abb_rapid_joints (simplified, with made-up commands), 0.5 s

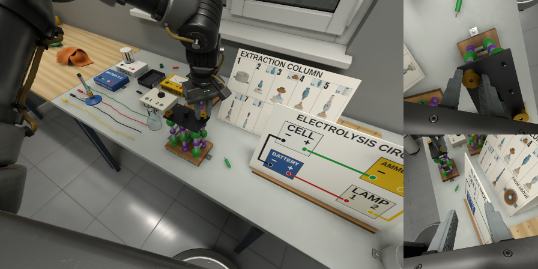R joints 131 84 -94 129 -60 32 -82, 417 -327 369, 39 66 -64, 86 -50 0, 41. L joints 123 7 -130 97 -52 29 -145, 538 106 190, 0 0 -100, -59 80 0, 25. Torso joints 683. Base. Head 13 50. Camera 125 17 594, 62 14 -77, 22 -98 0
T_ROB_R: MoveAbsJ [130.5,84.3,-94.2,129.0,-60.2,31.7,-82.4], v10, fine, tool0;
T_ROB_R: g_MoveTo 40.8;
T_ROB_L: MoveAbsJ [123.1,6.9,-129.6,97.0,-51.8,28.5,-145.4], v10, fine, tool0;
T_ROB_L: g_MoveTo 24.8;
Set_torso [682.5];
Set_base [0.0,0.0,0.0];
Set_head [12.7,50.2];

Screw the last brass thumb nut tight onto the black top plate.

T_ROB_L: MoveAbsJ [121.8,7.6,-126.9,96.2,-55.1,27.9,-129.6], v30, fine, tool0;
T_ROB_L: g_MoveTo 39.8;
